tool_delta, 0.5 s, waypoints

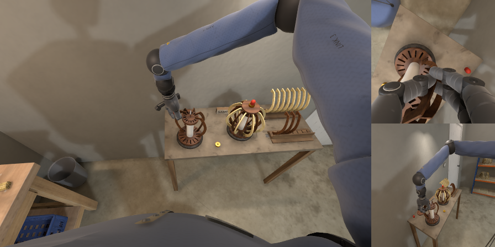R -58 667 559, 11 98 14, -53 -6 84, 0, tips 0 -6 175, 15 2 175, -15 7 177. Base. Head 8 53. Camera 871, 0 80 60, 100 0 0

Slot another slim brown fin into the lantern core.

R504501504500500497500t500522488i500484491m500472483 B500500500
